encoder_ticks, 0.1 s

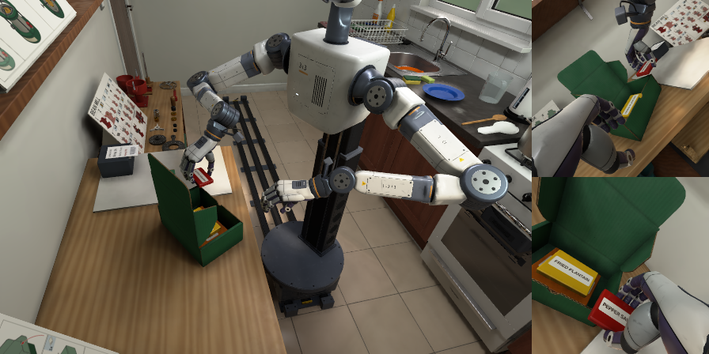R joints 54 39 -72 122 23 -87 74, 510 -106 977, 8 0 -100, 100 0 8, 50, tips 16 12 124, 21 77 126, 4 77 125, -12 77 122, -28 73 109. L joints 13 74 -44 137 26 -25 35, 408 160 985, 30 -28 -91, -66 63 -41, 42, tips 15 -18 124, 21 -75 125, 4 -76 125, -13 -76 122, -28 -77 110. Torso joints 780. Base. Camera 886 635 1654, -52 -57 -64, -77 64 5
2660,2496,1229,3433,2311,1058,2889,50,16,12,124,21,77,126,4,77,125,-12,77,122,-28,73,109,2190,2886,1545,3604,2341,1766,2443,42,15,-18,124,21,-75,125,4,-76,125,-13,-76,122,-28,-77,110,780,0,0,2048

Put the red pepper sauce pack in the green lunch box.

2674,2390,1202,3394,2283,1018,2898,35,15,33,121,21,66,124,4,70,124,-13,75,122,-28,73,109,2190,2887,1546,3605,2341,1767,2444,42,15,-19,125,21,-75,125,4,-76,125,-13,-75,122,-27,-78,110,780,0,0,2048
